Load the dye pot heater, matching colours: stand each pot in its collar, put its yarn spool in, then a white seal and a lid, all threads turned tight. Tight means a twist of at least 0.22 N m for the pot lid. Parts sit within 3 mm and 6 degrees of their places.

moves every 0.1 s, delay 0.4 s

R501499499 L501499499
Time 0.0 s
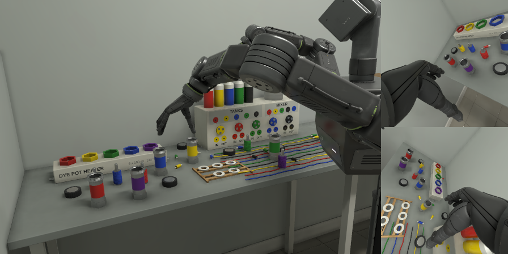C516 R539541573500600500401500511081t513490603i518589604m503590605r489590602l476588586e634518582 L486567480500600500599500490081t513510603i518411604m503410605r489410602l476412586e536513406

hold
Li501500500r500509501l500502501
Lm501500500r500536496l502520506
Li502500500m502500500r502554473l505545497
Lr502545457l506552474
Lr502521461l504534460
Lr501504479
Ll500500487
Lr500500498l501500498
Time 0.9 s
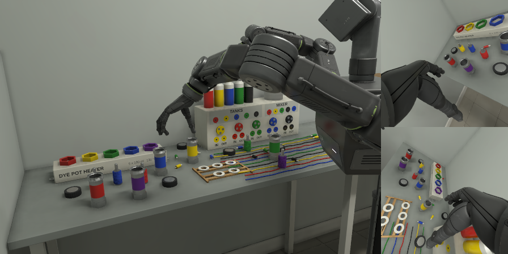C516 R539541573500600499401500511081t513490603i518589604m503590605r489590602l476588586e634518582 L486567480500600500599500490081t513510603i519411604m504410605r489445597l478433591e536513406

Lr500499497l500500498
Ri501500500r500491501l500498501 Lr500500498l500500498
Rm501500500r500464495l502480506
Ri502500500m502500500r502446473l505455497 Lr500500499l500500499
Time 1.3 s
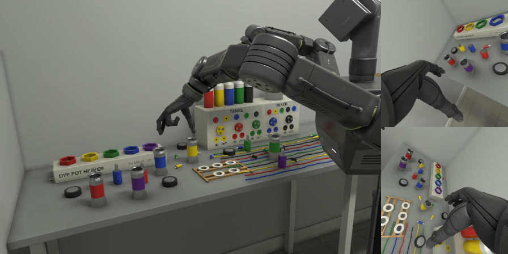C516 R539541573500600499401500511081t513490603i518589604m503590605r489590602l476588586e634519582 L486567480500600500599500490081t513511603i520411604m505410605r492467558l482468553e536513406

Rr502456456l506448473
Rl504466460
hold
Rl500500487
Rr500500498l501500498
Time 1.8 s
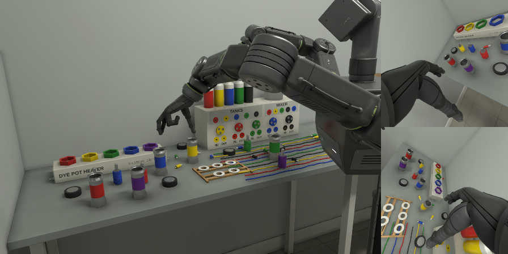C516 R539541573500600499401500511081t513490603i519589604m505590605r490544588l479555590e634519582 L486567480500600500599500490081t513511603i520411604m505410605r492467556l482468551e536513406

R503502496r500500498l500500498 L503502494
R504506492 L505506486
R507513485r500500498 L509513473
R510520478r500500498 L513519460
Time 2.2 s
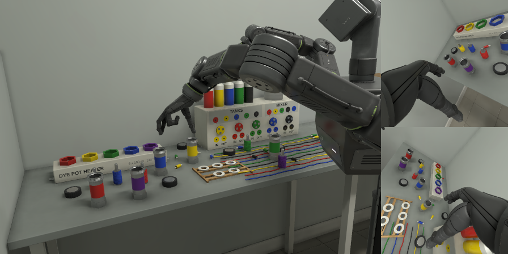C516 R539541573500600499401500511081t513489603i520589604m505590605r491533559l482532552e634518582 L486567480500600500599500490081t513511603i520411604m505410605r492466555l482467550e536513406

R513526473 L517525451
R513529471 L518529447
R512526475501500500500 L516528453
R510522480 L513523464
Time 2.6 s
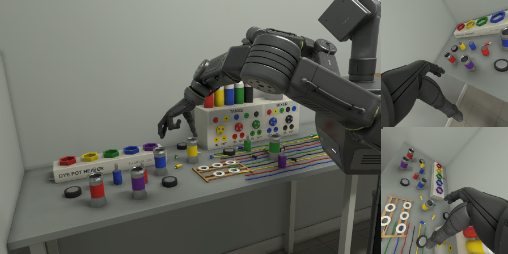C516 R540543572500600499401500511081t513489603i520589604m505590605r491533557l482533551e635519582 L487569477500600500599500490081t513511603i520411604m505410605r492466555l482467550e537514403

R506514488 L509515478
R504507494 L505507489
L502502495500500500500
L501500498
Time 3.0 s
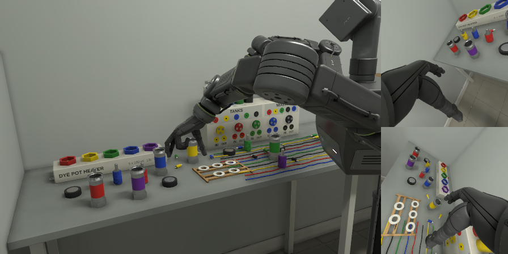C516 R545554562500600500401500511081t513489603i520589604m505590605r491533556l482533550e639520581 L493579459500600500599500490081t513511603i520411604m505410605r492466555l482467550e539516387

hold
hold
hold
hold
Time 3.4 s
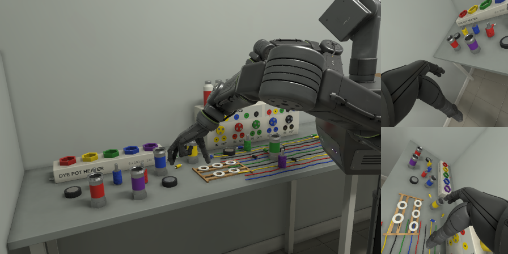C516 R546556560500600500401500511081t513489603i520589604m505590605r491533556l482533550e641520581 L495582455500600500599500490081t513511603i520411604m505410605r492466555l482467550e540518382

R501499498
R502498498 L502499498
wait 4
B501500499
B504502495
